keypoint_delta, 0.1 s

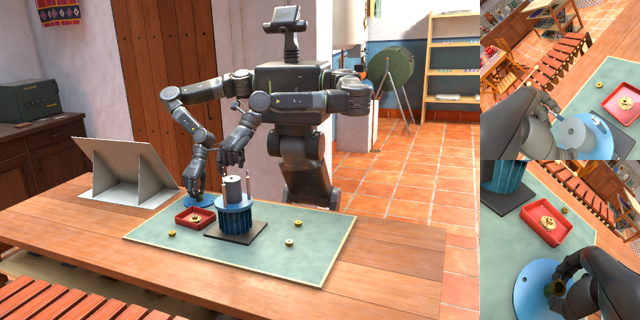R -209 631 1423, 0 100 0, -45 0 -89, 22, tips 15 28 124, 23 65 126, 6 65 125, -10 40 65, -22 39 59. L -60 440 1178, -6 99 8, 77 0 64, 41, tips 15 -8 125, 15 -85 125, 6 -43 70, -10 -41 62, -21 -39 57. Base. Camera 1519, -2 33 94, 100 7 0

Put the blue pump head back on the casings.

R500500500493500485509500516t502518493i499490496m500489495r500500497l501500497 L524477501490500487515499507t500488500i500512500m500500503r500500504l501500503 B500500500
